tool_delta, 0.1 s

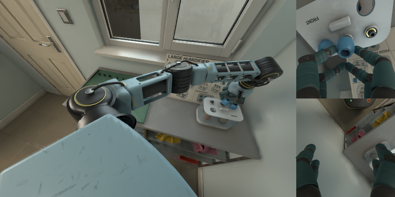R 421 271 -13, 0 100 0, -59 0 81, 112, tips 19 -66 131, 19 66 131, -19 66 131, -19 -66 131. L 438 430 337, 13 97 20, -81 0 58, 28, tips 18 21 130, 19 -23 130, -19 -5 125, -19 5 125. Base. Head 54 52. Camera 605, 0 79 61, 100 0 0

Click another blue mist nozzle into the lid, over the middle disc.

R500500500i500500500m500500500 L499501502500500500485t500475490i499539479m500517490r500482489 B500500500
